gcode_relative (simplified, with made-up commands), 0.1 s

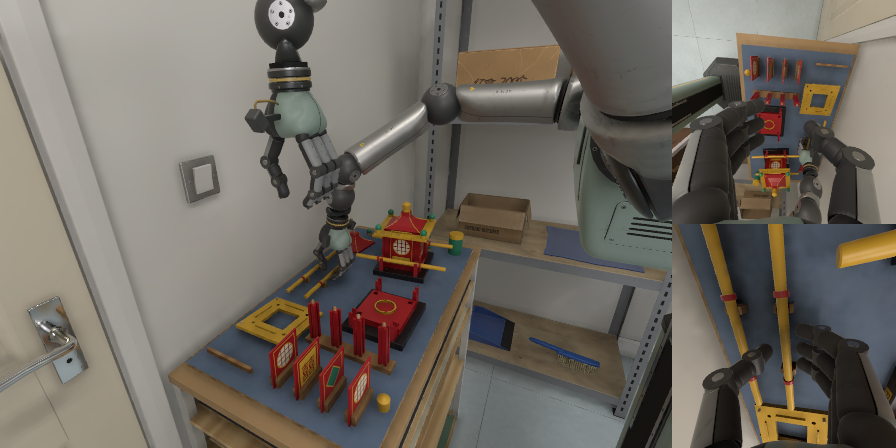R 667 -71 46, 18 0 -98, -98 0 -18, 27, tips 0 -22 145, 23 22 146, 0 22 146, -23 22 146. L 506 254 397, 0 0 -100, 100 0 0, 45, tips 0 32 145, 23 -30 147, 0 -30 147, -23 -30 147. Base. Camera 188 670 556, 48 -79 -39, -86 -51 -5

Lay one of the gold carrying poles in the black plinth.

T1 G91 G1 X0.0 Y0.0 Z-2.7 A-0.1 B0.2 C0.0 S18.6
T1 M100 (thumb) 0.0 1.3 0.0
T1 M100 (index) 0.0 -1.1 0.0
T1 M100 (middle) 0.0 -1.1 0.0
T1 M100 (ring) 0.0 -1.1 0.0
T2 G91 G1 X0.0 Y0.0 Z0.0 A0.0 B0.0 C0.0 S45.4
